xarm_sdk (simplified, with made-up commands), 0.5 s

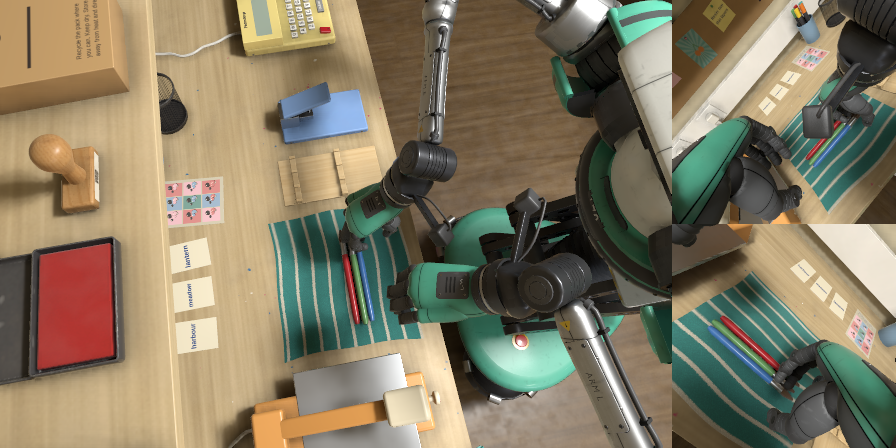R 501 -43 825, -17 0 -99, 97 15 -17, 31, tips 15 24 124, 24 70 125, 6 70 125, -10 40 66, -21 39 60. L 461 95 950, 0 0 -100, -96 29 0, 33, tips 15 -23 124, 21 -71 125, 4 -71 125, -12 -72 122, -27 -74 109. Base. Camera 613 224 1651, -5 -34 -94, -99 15 0
right.set_servo_cartesian([501.1, -42.8, 824.6, -170.2, -1.4, 98.8])
right.set_gripper_position(271)
right.move_thumb(14.7, 24.2, 123.9)
right.move_index(24.0, 69.7, 125.1)
right.move_middle(6.3, 69.9, 125.0)
right.move_ring(-9.9, 40.0, 66.1)
right.move_little(-21.1, 38.9, 59.8)
left.set_servo_cartesian([461.3, 94.9, 949.6, -180.0, 0.2, -106.7])
left.set_gripper_position(296)
left.move_thumb(15.1, -22.9, 124.1)
left.move_index(20.9, -71.3, 125.3)
left.move_middle(4.1, -71.4, 125.2)
left.move_ring(-12.4, -71.8, 121.6)
left.move_little(-27.4, -73.6, 109.3)
base.move(0.0, 0.0, 0.0)

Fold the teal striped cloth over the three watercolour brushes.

right.set_servo_cartesian([459.2, -93.2, 822.9, -179.9, -0.4, 106.2])
right.set_gripper_position(295)
right.move_thumb(14.8, 22.6, 123.9)
right.move_index(24.0, 70.2, 125.1)
right.move_middle(6.0, 70.5, 125.0)
right.move_ring(-10.0, 39.9, 66.0)
right.move_little(-20.9, 38.8, 59.8)
left.set_servo_cartesian([459.9, 79.0, 825.6, -179.9, 0.0, -106.7])
left.move_thumb(15.2, -22.6, 124.1)
left.move_index(20.9, -71.5, 125.3)
left.move_middle(4.1, -71.5, 125.2)
left.move_ring(-12.4, -71.8, 121.7)
left.move_little(-27.3, -73.8, 109.3)
